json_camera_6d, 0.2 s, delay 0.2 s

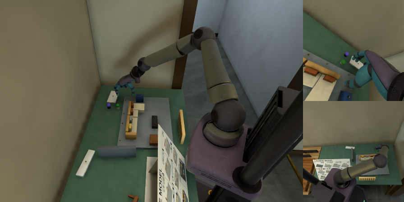R -161 -47 1183, -4 74 68, -100 -7 1, 76, tips 15 1 124, 24 92 125, 6 92 126, -10 41 66, -21 39 59. Base. Camera 889, 4 -73 -68
{"arm": {"position": [-0.161, -0.047, 1.183], "rotation": [-0.055, 0.674, -0.736, -0.998, -0.067, 0.013], "gripper": 0.076, "thumb": [0.015, 0.001, 0.124], "index": [0.024, 0.092, 0.125], "middle": [0.006, 0.092, 0.126], "ring": [-0.010, 0.041, 0.066], "little": [-0.021, 0.039, 0.059]}, "base": [0.000, 0.000, 0.000]}

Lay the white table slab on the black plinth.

{"arm": {"position": [-0.242, -0.076, 1.247], "rotation": [-0.088, 0.674, -0.733, -0.995, -0.094, 0.034], "gripper": 0.076, "thumb": [0.015, 0.001, 0.124], "index": [0.024, 0.092, 0.125], "middle": [0.006, 0.092, 0.126], "ring": [-0.010, 0.041, 0.066], "little": [-0.021, 0.039, 0.059]}, "base": [0.000, 0.000, 0.000]}
